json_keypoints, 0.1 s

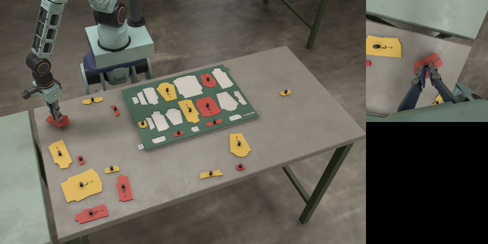R 279 -322 42, 0 0 -100, -88 -48 0, 10. Base. Camera 1439 -222 1222, -61 24 -76, 35 93 2
{"arm": {"points": [278.6, -321.9, 162.4, 292.3, -314.9, 42.4, 265.7, -329.6, 42.4]}, "base": [0.0, 0.0, 0.000]}

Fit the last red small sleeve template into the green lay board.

{"arm": {"points": [292.5, -271.6, 185.0, 300.4, -264.9, 65.0, 285.6, -278.4, 64.9]}, "base": [-0.2, 0.1, 0.000]}
